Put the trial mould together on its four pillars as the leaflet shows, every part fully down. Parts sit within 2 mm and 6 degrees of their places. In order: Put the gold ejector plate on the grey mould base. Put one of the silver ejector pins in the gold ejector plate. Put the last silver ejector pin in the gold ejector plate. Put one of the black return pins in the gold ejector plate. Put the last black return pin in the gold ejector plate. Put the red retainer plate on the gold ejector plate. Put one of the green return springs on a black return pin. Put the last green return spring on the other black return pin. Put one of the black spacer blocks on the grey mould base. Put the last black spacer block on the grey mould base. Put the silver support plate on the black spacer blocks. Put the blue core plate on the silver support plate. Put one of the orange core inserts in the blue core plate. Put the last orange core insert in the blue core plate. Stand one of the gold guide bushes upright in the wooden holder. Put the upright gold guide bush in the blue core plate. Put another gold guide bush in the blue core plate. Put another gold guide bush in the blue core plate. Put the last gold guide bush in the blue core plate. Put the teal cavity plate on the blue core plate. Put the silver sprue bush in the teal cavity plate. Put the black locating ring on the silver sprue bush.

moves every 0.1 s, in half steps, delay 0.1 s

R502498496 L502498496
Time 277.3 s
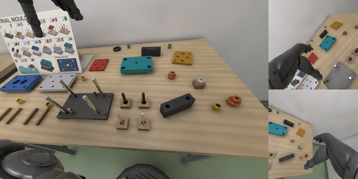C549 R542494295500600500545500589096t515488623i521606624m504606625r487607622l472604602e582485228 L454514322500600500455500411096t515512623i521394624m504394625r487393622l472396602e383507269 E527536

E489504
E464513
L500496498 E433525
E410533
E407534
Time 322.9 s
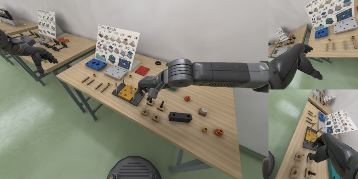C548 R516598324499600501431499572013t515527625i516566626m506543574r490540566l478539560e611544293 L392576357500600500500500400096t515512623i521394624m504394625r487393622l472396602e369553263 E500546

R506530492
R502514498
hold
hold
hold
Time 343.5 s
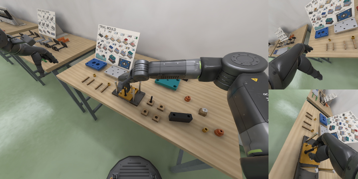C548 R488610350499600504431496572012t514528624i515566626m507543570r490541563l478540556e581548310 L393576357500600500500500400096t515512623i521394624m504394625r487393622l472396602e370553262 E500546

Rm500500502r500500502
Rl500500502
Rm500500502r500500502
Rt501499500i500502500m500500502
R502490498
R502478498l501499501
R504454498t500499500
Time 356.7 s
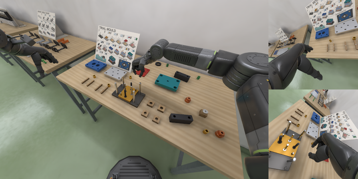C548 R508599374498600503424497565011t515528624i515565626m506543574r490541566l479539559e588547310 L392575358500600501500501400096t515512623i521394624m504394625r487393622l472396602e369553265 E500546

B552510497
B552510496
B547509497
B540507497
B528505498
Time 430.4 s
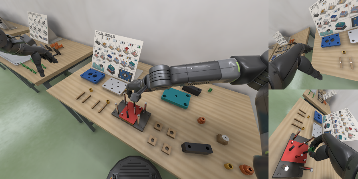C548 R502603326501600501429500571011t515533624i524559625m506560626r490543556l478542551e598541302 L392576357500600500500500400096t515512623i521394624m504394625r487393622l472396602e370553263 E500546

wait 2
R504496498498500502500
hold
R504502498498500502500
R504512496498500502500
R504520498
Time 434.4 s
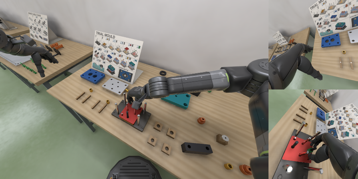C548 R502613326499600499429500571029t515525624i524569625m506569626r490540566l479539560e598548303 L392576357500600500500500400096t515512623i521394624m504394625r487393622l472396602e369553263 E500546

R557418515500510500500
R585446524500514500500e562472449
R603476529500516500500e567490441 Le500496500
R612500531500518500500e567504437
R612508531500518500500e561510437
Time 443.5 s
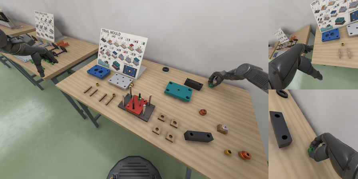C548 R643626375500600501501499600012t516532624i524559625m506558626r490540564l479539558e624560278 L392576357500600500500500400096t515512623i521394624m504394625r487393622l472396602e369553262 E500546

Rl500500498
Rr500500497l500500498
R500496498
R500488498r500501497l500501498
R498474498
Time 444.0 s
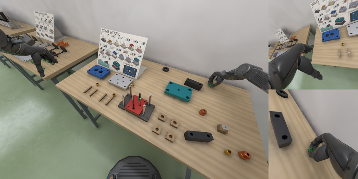C548 R643626375500600500501500600012t516531624i524559626m506557626r490540559l479540554e624560278 L392576357500600500500500400096t515512623i521394624m504394625r487393622l472396602e369553262 E500546

R486450493
R469434487500502500500r500501499l500501499
R439436479500506500500
R411450470500510500500t500510497i499495498r500501499l500501499
R392466463500510502500t500511497m499494498r499501499l500501499e522468455
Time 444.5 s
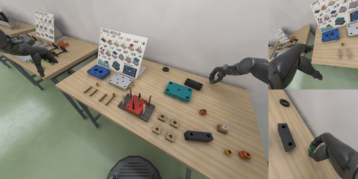C548 R635614372500600501504499600012t516531624i524559626m506557626r490542557l478541552e628554272 L392576357500600500500500400096t515512623i521394624m504394625r487393622l472396602e369553262 E500546

R388474463500512502500t500512497i499494498e514476465
R386478463498512502500r500501499e509482476
R384476463498512502500m500494497r500501499e504486490
R386476463498512500500
R388478463500512500500
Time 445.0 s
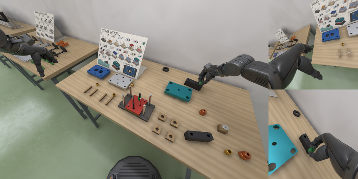C548 R608608362500600501514499599011t515532624i524558625m506557626r490543556l478542551e632548265 L392576357500600500500500400096t515512623i521394624m504394625r487393622l472396602e369553263 E500546

R388476463500512502500
R386478463498512502500
R386478463498512500500e482482539
R388478463500512500500e474476545
R388476463500512500500
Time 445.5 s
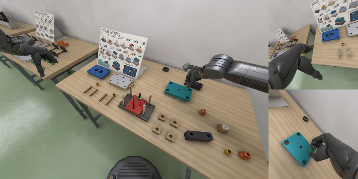C548 R580603353500600501524499597011t515532624i524558625m506557626r490543556l478542551e629546269 L392576357500600500500500400096t515512623i521394624m504394625r487393622l472396602e369553263 E500546

R388478463498512502500
R386476463498510502500
R388478463498510500500e441470573
R388478461498512500500
R390478461500512500500
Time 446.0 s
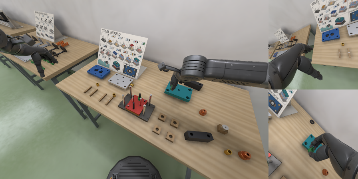C548 R553597343500600501533500594011t515532624i524558625m506557626r490543556l478542551e619540284 L392576357500600500500500400096t515512623i521394624m504394625r487393622l472396602e369553262 E500546

R388476461500512500500
R388478463500512500500e401472573
R390478463498512500500e393470565
R390476463498512500500
R392480461498510500500e384466545
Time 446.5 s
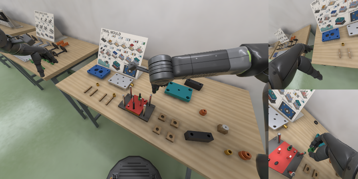C548 R526592333500600500543500590011t515532624i524558625m506557626r490543556l478542551e596533301 L392576357500600500500500400096t515512623i521394624m504394625r487393622l472396602e369553262 E500546

R394482465500510502500e381454531
R408504468500510502500e389454519
R427528471500508500500e401474515
R455546482500504500500
R480550491
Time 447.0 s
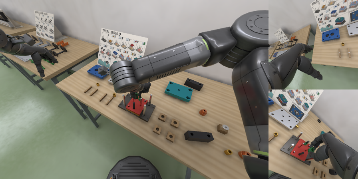C548 R504594324500600500550500587011t515532624i524558625m506557626r490543556l478542551e569525308 L393576357500600500500500400096t515512623i521394624m504394625r487393622l472396602e370553263 E500546

R496542496t500508498i499496499m500496499
R502526498
R502510498
Rm500495498
hold
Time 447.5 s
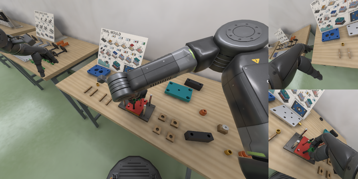C548 R502602324500600500550500587012t515532624i524559626m506558626r490543556l478542551e564529310 L393576357500600500500500400096t515512623i521394624m504394625r487393622l472396602e370553263 E500546

hold
hold
hold
hold
R504498498
hold
R504498498
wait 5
R502498498500502498500
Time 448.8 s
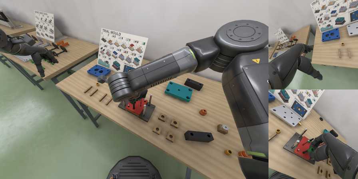C548 R502602324500600500550500587012t515532624i524559626m506558626r490543556l478542551e564529310 L393576357500600500500500400096t515512623i521394624m504394625r487393622l472396602e370553263 E500546

R500500500500502496500
R498502500500500494500
R498506500500500494500
R500510498
R502514498
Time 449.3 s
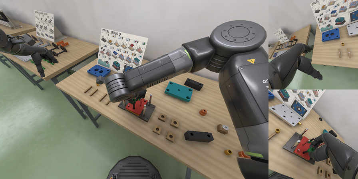C548 R502602324503600500551498586012t515532624i524559626m506558626r490543556l478542551e562529310 L393576357500600500500500400096t515512623i521394624m504394625r487393622l472396602e370553263 E500546

R502520498
R502526500
R502534498
R502538498e486516505
R502540498e486516505
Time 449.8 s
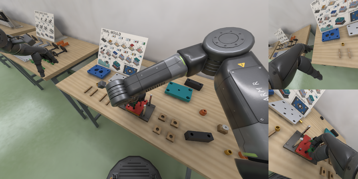C548 R502609324504600500551498586012t515532624i524559626m506558626r490543556l478542551e560533311 L393576357500600500500500400096t515512623i521394624m504394625r487393622l472396602e370553263 E500546

R502538498e490522506
R502530498
R502518498
hold
R502502498
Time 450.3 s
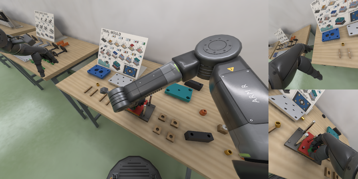C548 R502617324504600500551498586011t515532624i524559626m506557626r490543556l478542551e558537312 L393576357500600500500500400096t515512623i521394624m504394625r487393622l472396602e370553263 E500546

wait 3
Rt500505499i500498499m500497499
Rt500501500i500500501m500499500
Rt500499500i500501500m500501500
Rt500498500i500502500m500502500
Rt500498500i500502500m500503500
Rt500497500i500503500m500503500
Rt500494500i500508500m500510500r500499504l501498502
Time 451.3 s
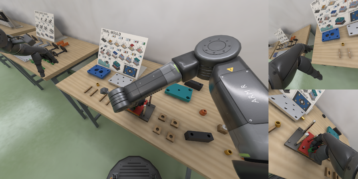C548 R502617324504600500551498586017t515529625i524561626m506560626r490543556l478542551e558538312 L393576357500600500500500400096t515512623i521394624m504394625r487393622l472396602e370553263 E500546

Rt500496499m500508499l500499503
Rt500499500r500498507l501498505
Rr500500504l500499504
Rr500501503
Rr500500502l500500502
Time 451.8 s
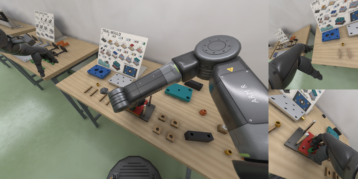C548 R502617324504600500551498586028t515525625i524569626m506569625r490541563l478540556e558538312 L393576357500600500500500400096t515512623i521394624m504394625r487393622l472396602e370553263 E500546

hold
Rl501500502
Rr500499501
hold
Rr500499501
R502496498t500498500i500501500m500501500r500500501
R502488498t500493500i500507500m500507500
R502476498t500487500i500512500m500512500
R502450498m500511500
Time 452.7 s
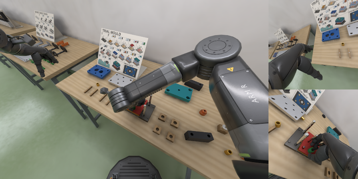C548 R502617324504600500551498586032t515523625i524571626m506571625r490540566l479540559e559537312 L393576357500600500500500400096t515512623i521394624m504394625r487393622l472396602e370553263 E500546

R506424498
R518404505e527438481
R535400512498500498500e543436476
R561418527498502496500
R586446536496504496500
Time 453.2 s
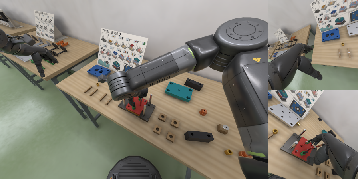C548 R505599326504600500551498586054t515512625i524581626m506581626r490540566l479540559e565526309 L393576357500600500500500400096t515512623i521394624m504394625r487393622l472396602e370553263 E500546

R604476545496504496500
R608496547496504494500
R608506549496504494500e577506472
R608508549496504494500e573508471
R608506549498504494500e569510469
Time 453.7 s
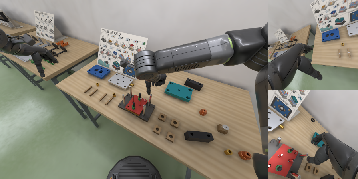C548 R527593337508600496553499585054t515512625i524581626m506581626r490540566l479540559e585524303 L393576357500600500500500400096t515512623i521394624m504394625r487393622l472396602e369553262 E500546

R608508547498504494500e565514469
R608508547498504496500e557514469
R610508549496504494500e553514470
R610508549496504494500e543516474
R608510547496504494500e537514476
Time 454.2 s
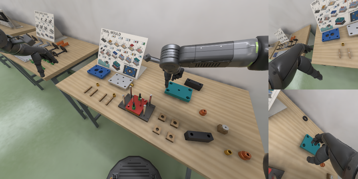C548 R554595351512599492556500583054t515512625i524581626m506581626r490540566l479540559e601528296 L392576357500600500500500400096t515512623i521394624m504394625r487393622l472396602e369553262 E500546

R608508547498504496500
R608508547498504496500
R610508547498504494500
R610508549498504494500
R606508547498504494500e506514500
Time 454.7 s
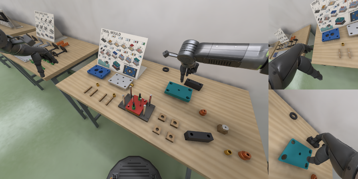C548 R580598364516598488559500581054t515512625i524581626m506581626r490540566l479540559e609532291 L392576357500600500500500400096t515512623i521394624m504394625r487393622l472396602e369553262 E500546

R604510547498504494500e500512504
R592526540498504496500
R578546534498504496500
R549560522
R525562511
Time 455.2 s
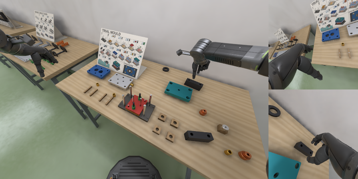C548 R602602375519597485562500579054t515512625i524581626m506582626r490540566l479540559e610537292 L392576357500600500500500400096t515512623i521394624m504394625r487393622l472396602e369553262 E500546

R508548502
R500528500
R498510498
R500502498
R500500498500500500500
